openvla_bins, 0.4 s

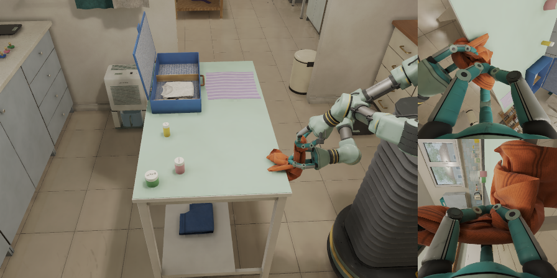R 336 90 1364, -99 11 4, 12 97 20, 0, tips 0 -9 143, 5 0 144, -5 0 144. L 351 12 1296, -52 52 68, -84 -18 -50, 0, tips 0 7 147, 8 3 147, -1 -8 148. Base. Camera 1855, -1 -75 -66

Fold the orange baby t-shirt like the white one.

132 128 128 128 128 128 62 128 128 128 128 128 128 128 128 128 131 127 127 128 128 128 91 128 128 128 128 128 128 128 128 128 128 128 128
